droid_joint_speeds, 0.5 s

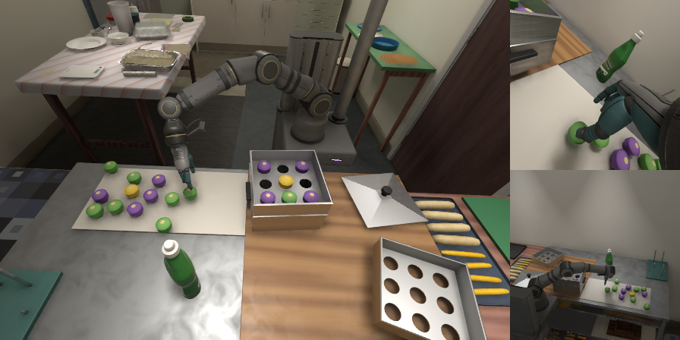R joints 73 50 15 61 28 67 -76, 383 -422 991, -2 16 -99, 100 9 0, 37, tips 12 5 104, 12 73 105, 5 36 62. Torso joints 580. Base. Camera 864 -237 1554, -69 2 -73, -2 100 4

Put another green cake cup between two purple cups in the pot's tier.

[0.01, 0.13, -0.02, -0.02, 0.02, -0.12, -0.01, 0.53, 0.000, 0.000, 0.000, 0.000, 0.000, 0.000, 0.000, 0.000, 0.000, 0.000, 0.000, 0.000, 0.000]
